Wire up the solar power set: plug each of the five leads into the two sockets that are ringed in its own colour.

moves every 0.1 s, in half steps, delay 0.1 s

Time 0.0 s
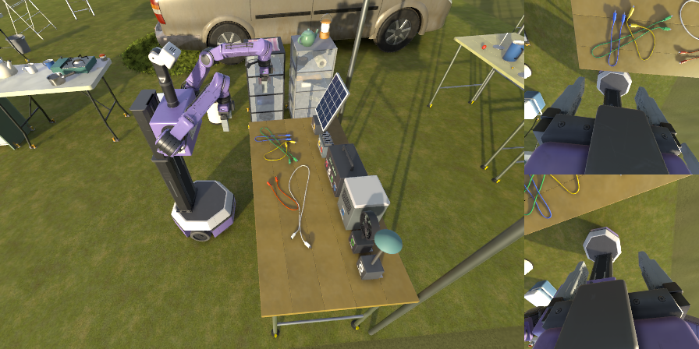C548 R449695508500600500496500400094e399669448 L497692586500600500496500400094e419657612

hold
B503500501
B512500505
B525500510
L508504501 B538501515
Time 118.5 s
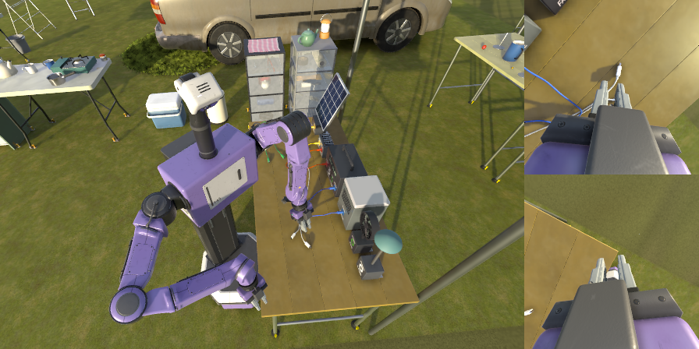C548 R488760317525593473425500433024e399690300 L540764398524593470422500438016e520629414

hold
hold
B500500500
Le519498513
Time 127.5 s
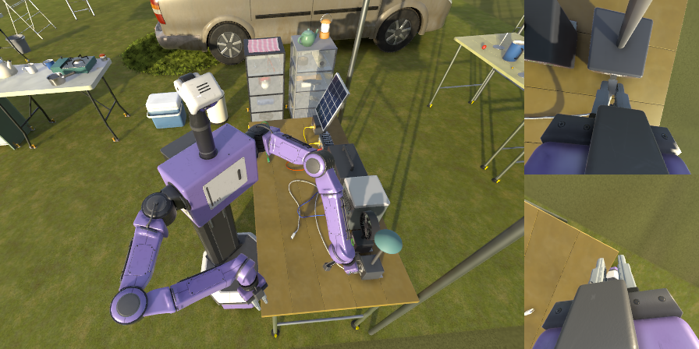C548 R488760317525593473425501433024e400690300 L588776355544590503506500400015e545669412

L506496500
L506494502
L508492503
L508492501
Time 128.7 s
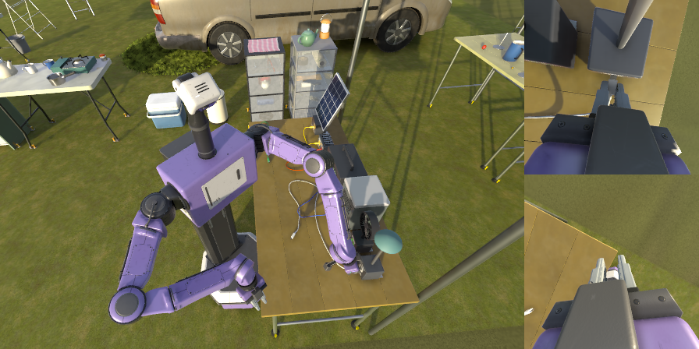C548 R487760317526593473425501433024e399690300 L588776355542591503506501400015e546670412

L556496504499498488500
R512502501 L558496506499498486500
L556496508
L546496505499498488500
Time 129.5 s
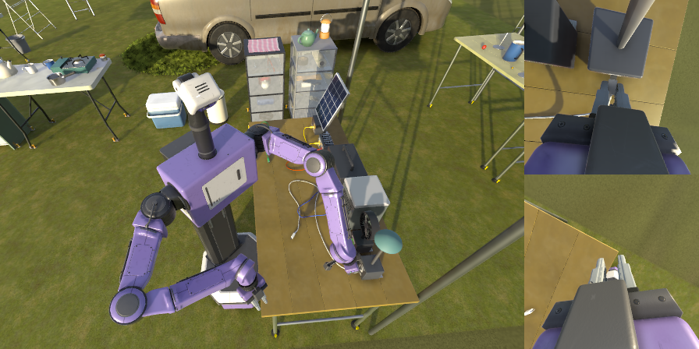C548 R488760317525593473426501433024e400690300 L588776355543590502506500400015e546669412

hold
L514500501
L514500501
R502500500
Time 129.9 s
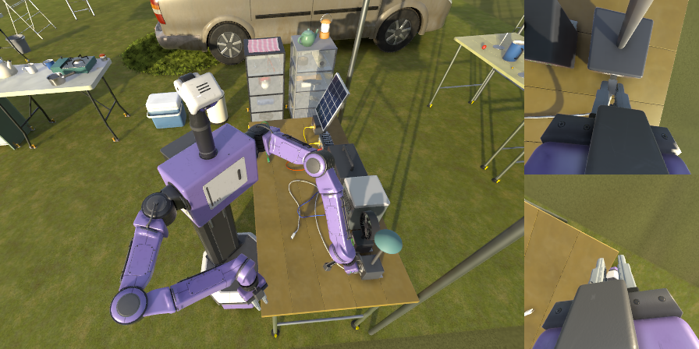C548 R488760317525593473426501433024e400690300 L588776355543590503506500400015e546670412

L512500501
L508500503
L504500504
R504500500 L506500506
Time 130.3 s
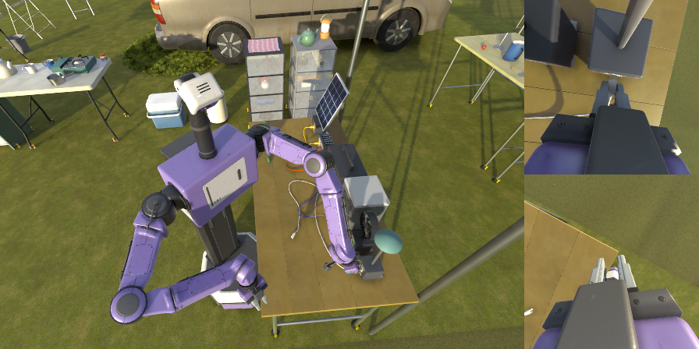C548 R488761317525593473425501433024e399690300 L588776355544590503506500400015e545670412

L508500507
L516500507
L524500506500498498500
R502500502 L534500506
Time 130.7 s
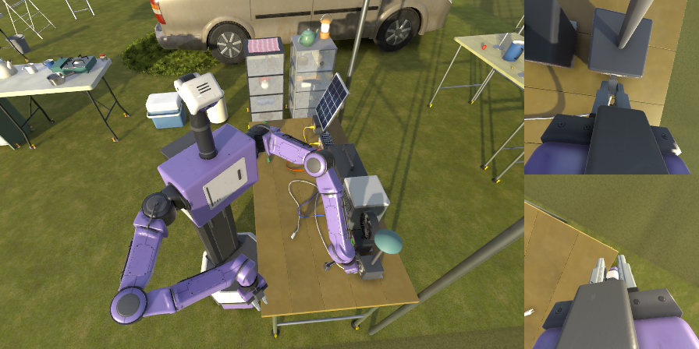C548 R488760317525593473425501433024e399690300 L588776355543590502505500400015e546669412

L544500507500498494500
L548500507
L552502508
R510502501 L553502510501496490500
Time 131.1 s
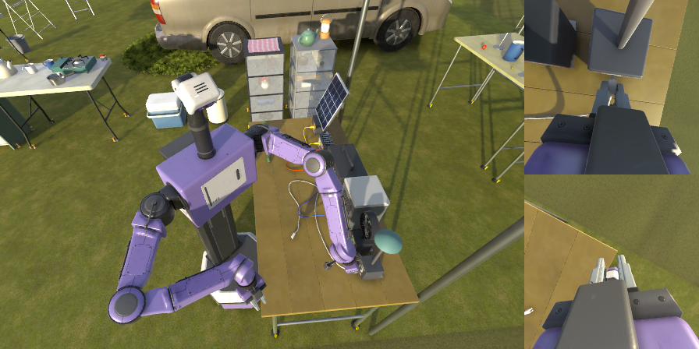C548 R487760317526593473425501434024e399690300 L588776355542591502505500400015e547670413

hold
hold
L536502506501496492500e490494493
L518502503
L504502502
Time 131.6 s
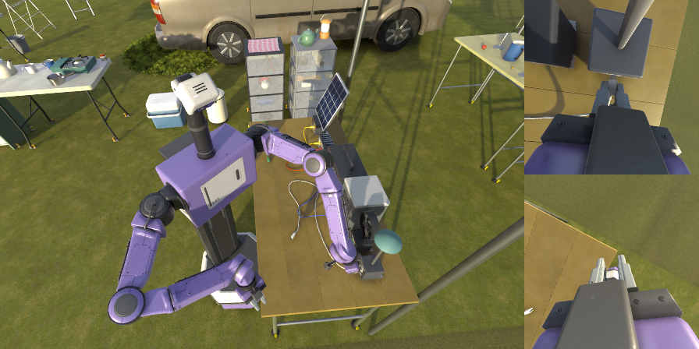C548 R487760317526593473425501433024e399690300 L588776355542591502505500400015e546670413

R508500503 L496502502500496494500
L494502502
hold
R496498500 L494502500500500500500
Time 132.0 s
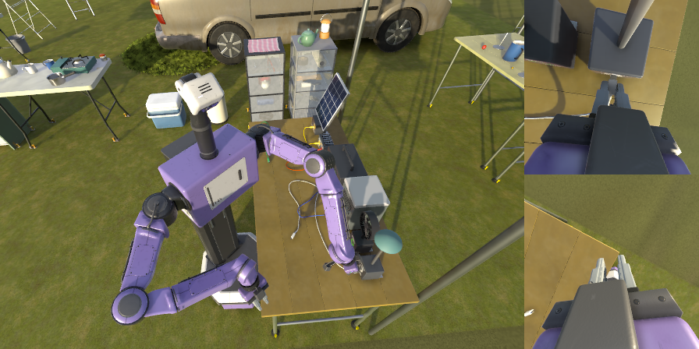C548 R489761317525593473426500433024e400690300 L588776355544590503507500400015e544668411

hold
hold
L498498498
hold
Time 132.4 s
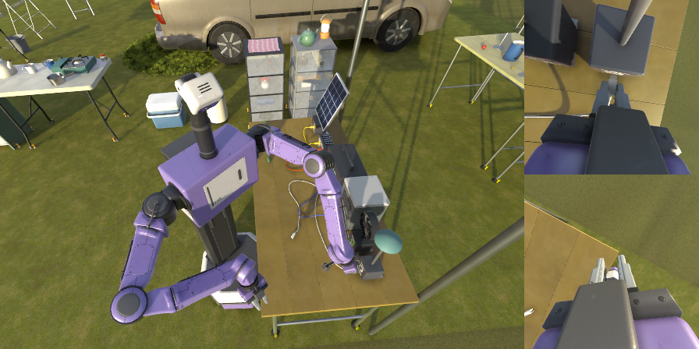C548 R488760317525593473426500433024e399689300 L587776355544590503507500400015e544669411

L500498502
R502500502 L502500504
L506500504
L506498502
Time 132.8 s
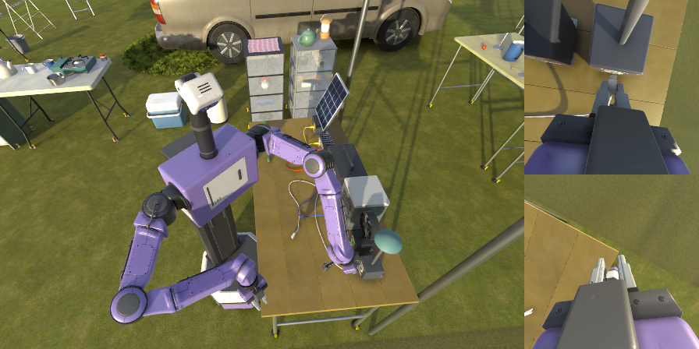C548 R488760317525593473425500433024e399689300 L587776355544590503506500400015e544668411

L508498503
L510500503
L512500503
hold
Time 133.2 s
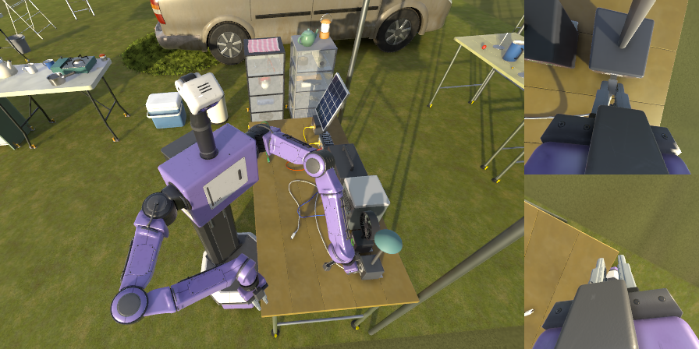C548 R488760317525593473425501433024e400690300 L588776355544590503506500400015e545669412

hold
hold
L518500503
L528498504500500496500
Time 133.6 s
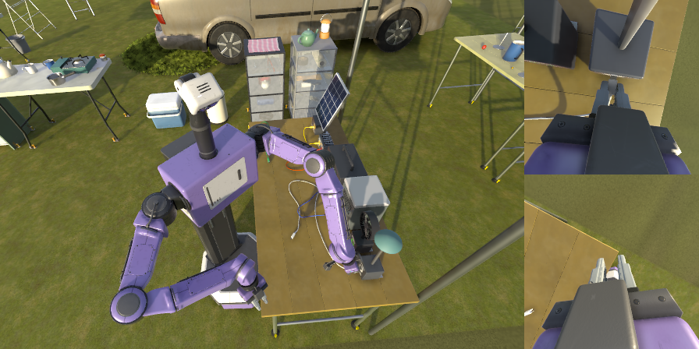C548 R488760317525593473425501433024e400690300 L588776355544590503506500400015e545669412

L536498504
L544500505500498494500
L548500505
L548500505
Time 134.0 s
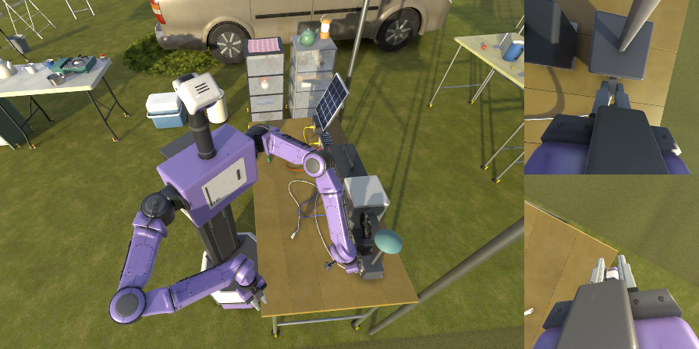C548 R487760317526593473425501433024e399690300 L589776355542591503506501400015e546670412

R510502501 L538500505
L524500504499498492500
L512500501
L504500500
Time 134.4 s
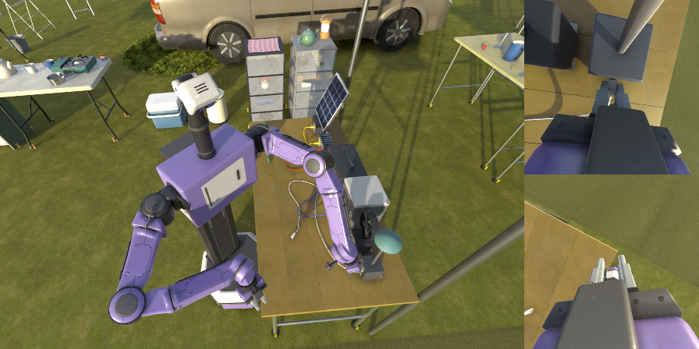C548 R488760317525593473425501433024e400690300 L590776355543590503506500400015e546670412

L500500500500500496500
R500500500
hold
R498500500 L502498500
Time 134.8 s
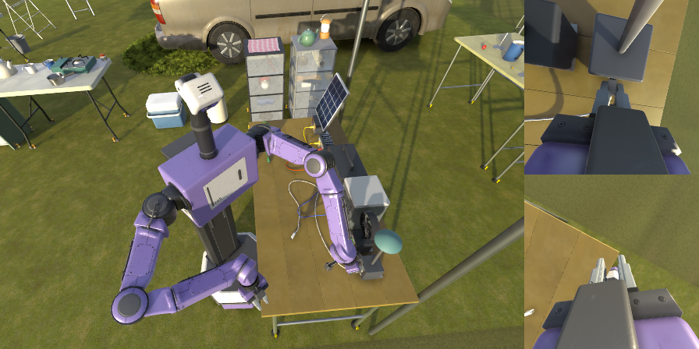C548 R489761317525593473426500433024e400690300 L590776355544590503507500400015e545669412

hold
hold
L514498501
L526498504500500498500
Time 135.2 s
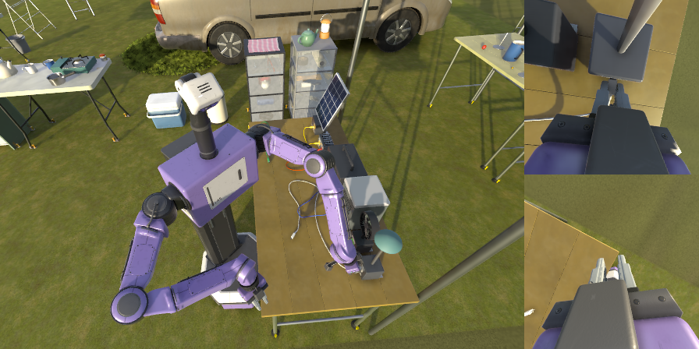C548 R488761317525593473426500433024e400690300 L590776355544590503506500400015e545669412

L538498507500500496500
L548498507
L554500508499500492500
L558500506
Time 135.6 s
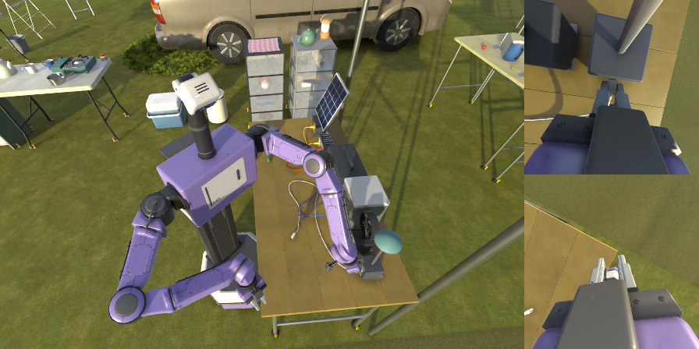C548 R487760317526593473425501433024e399690300 L590776355542591503506501400015e546671412

R512502503 L558500508499498488500
L554500508
L540500505499498490500
L524500504499498492500
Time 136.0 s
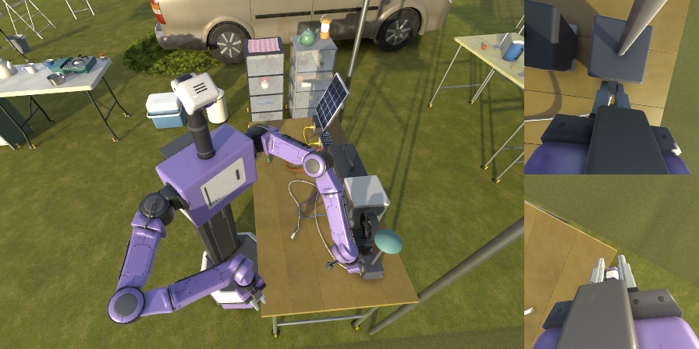C548 R487760317526593473425501434024e399690300 L590776355542591503506501400015e546671413

L512500501498498494500
L500500500
L498500500
R500500500
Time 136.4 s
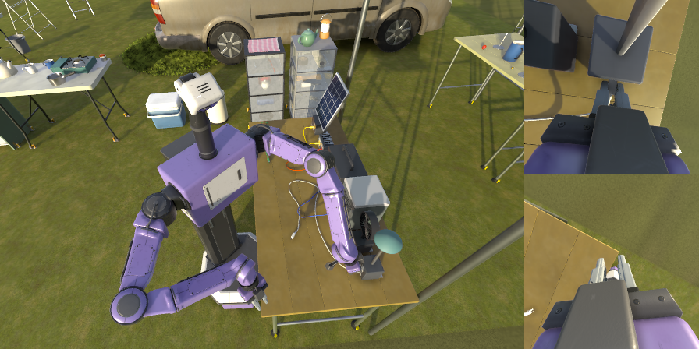C548 R489761317525593473426501433024e400690300 L590776355543590503507500400015e546669412

L498498500
R496498500 L498498500500500500500
hold
hold
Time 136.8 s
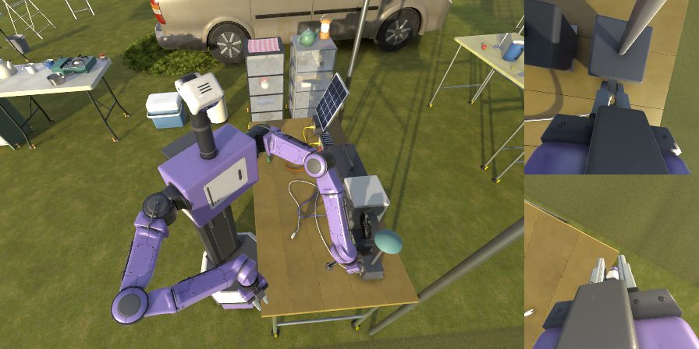C548 R488761317525593473426500433024e400689300 L590776355544590503507500400015e545670412

L498498500500500500512
R500500500
hold
hold
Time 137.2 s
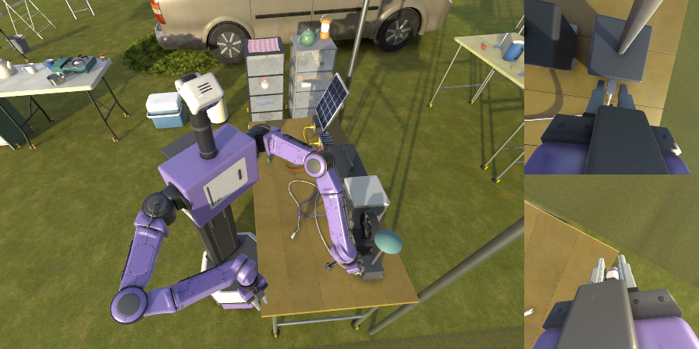C548 R488760317525593473425500433024e399689300 L590776355544590503507500400027e545669412

L498498502
L486476505498506500500
L471454510498514500500
L456446523494538502500
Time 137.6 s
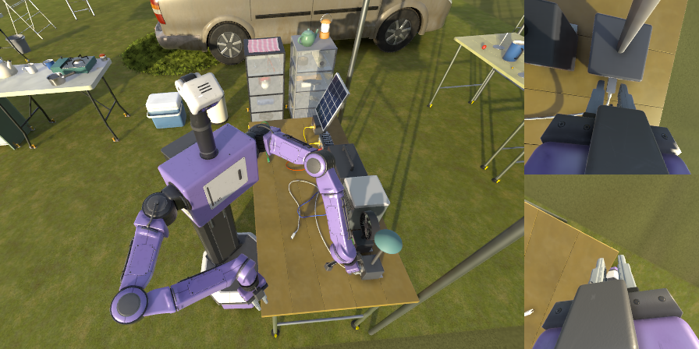C548 R488761317525593473425500433024e399689300 L589775355544590503506500400027e545668412

R500498502 L443456536490562503490e512402557
L435474548486578505500
L426486551485582509500
L422496551487584511500
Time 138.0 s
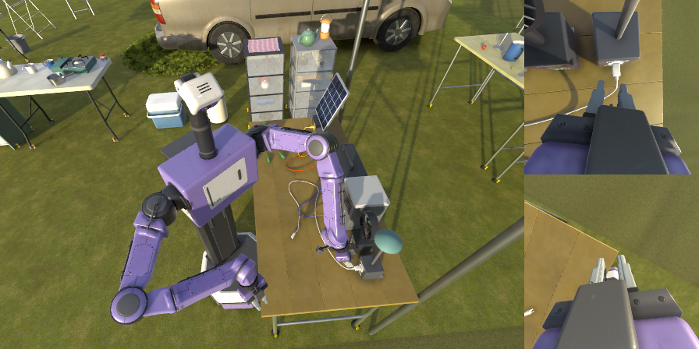C548 R488760317525593473425501433024e400689300 L579766361540589481469493405027e548649424

L422500551489584513500
L422502551491586513500
R500500500 L422504553491584515500
L422504553493586516500
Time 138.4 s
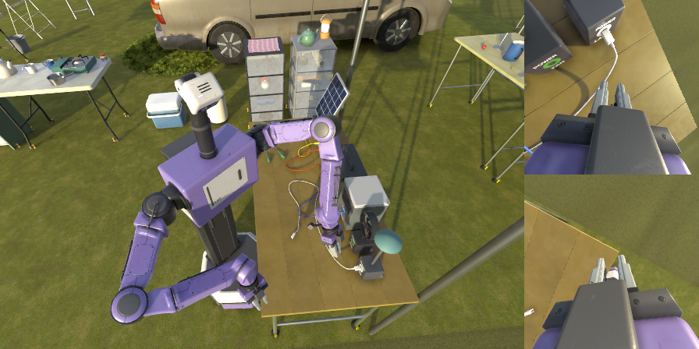C548 R488760317525593473425501433024e400689300 L567766369522590461432485428017e552646436

L422504553495584516500
L422504553497584516500
L422504555499584518500e487486485
L422506557501586518500
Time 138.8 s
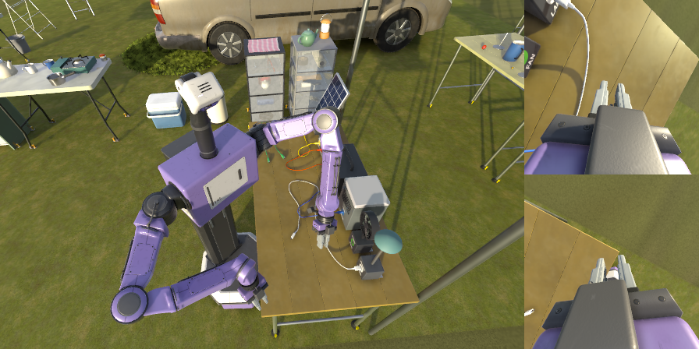C548 R488760317525593473425500433024e400689300 L552767379488588455406474476017e553643443

L424506557503586516500
L424512557505586514500
L426516555507584515500
L436522550509574513500
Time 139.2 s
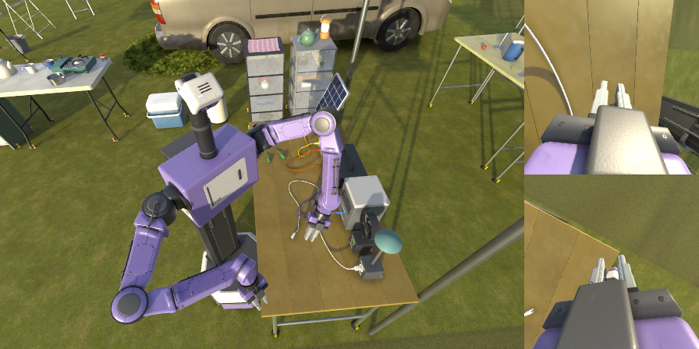C548 R488760317525593473425500433024e400689300 L539767388462587467408466518017e551643438

L447526541507564511500
L464524528506546506500
L477518518504532504500
L489510509e492510475
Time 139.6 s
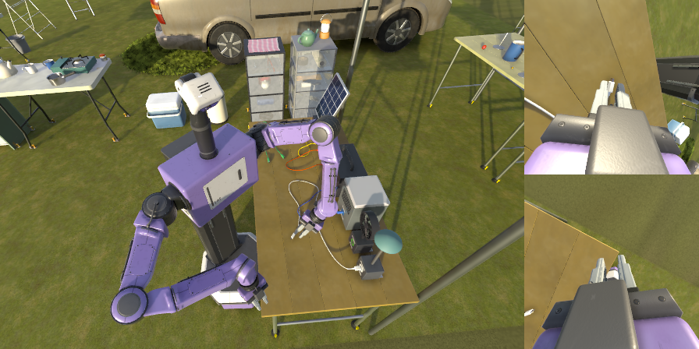C548 R488761317525593473425500433024e400689300 L529772396447584491426459553017e549647428

hold
L498502502500502500500
hold
hold
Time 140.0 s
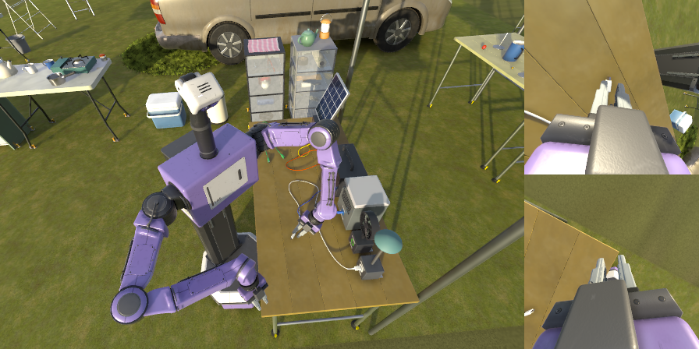C548 R488760317525593473425500433024e400689300 L528773397446584494429458556017e549647427

L498530506500494500500
L497558510500490500500
L497564510500490500500
L500544504500494500500
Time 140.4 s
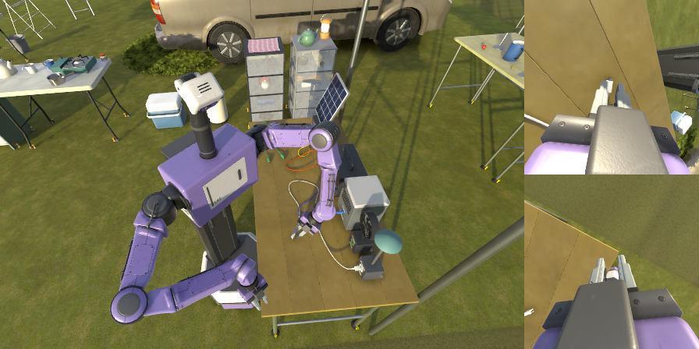C548 R488760317525593473425501433024e400689300 L528777397446584493427458554017e550651426

L494522504
L489508507
L483506511
L483508511498500498500
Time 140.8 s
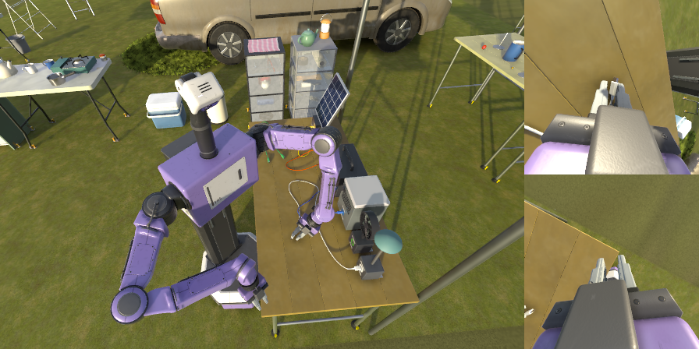C548 R488760318525593473425500433024e400689300 L527782398446584492426458553017e552656427

L487512509491500487500
L492512505482500475500
L493510508474500464500
L491506511471500460500
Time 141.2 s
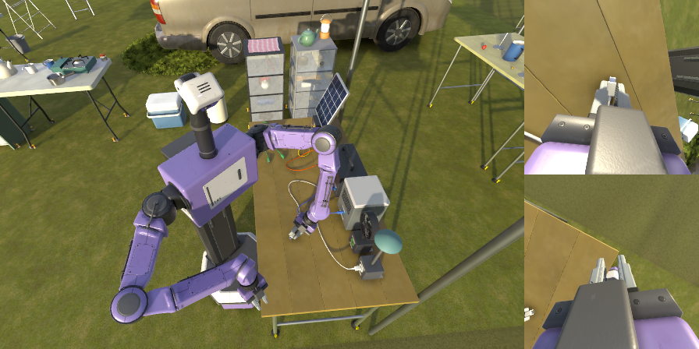C548 R488761317525593473425500433024e400689300 L525784400454588487423468555017e554654431

L491506517471500460500
L493506516472500464500
L497504510482498475500
L500502504
